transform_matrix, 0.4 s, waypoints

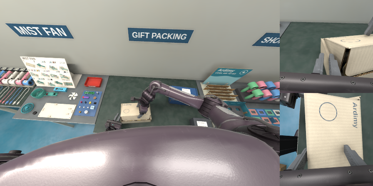R 356 -20 934, -14 33 -93, 99 -1 -15, 85. L 352 139 897, 87 -31 -37, -34 -94 0, 12. Base. Head -6 60. Camera 120 -6 1639, 49 -5 -87, -10 -99 0
right matrix: 0.058 0.988 -0.140 0.356 0.943 -0.008 0.334 -0.020 0.329 -0.151 -0.932 0.934; gripper: 0.085
left matrix: 0.348 -0.338 0.875 0.352 -0.129 -0.941 -0.313 0.139 0.929 -0.004 -0.370 0.897; gripper: 0.012
base: 0.000 0.000 0.000
head: -0.100 1.051

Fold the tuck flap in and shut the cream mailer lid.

right matrix: 0.062 0.986 -0.153 0.346 0.942 -0.007 0.336 -0.019 0.330 -0.164 -0.929 0.936; gripper: 0.084
left matrix: 0.349 -0.338 0.874 0.351 -0.130 -0.941 -0.312 0.139 0.928 -0.005 -0.373 0.895
head: -0.099 1.050
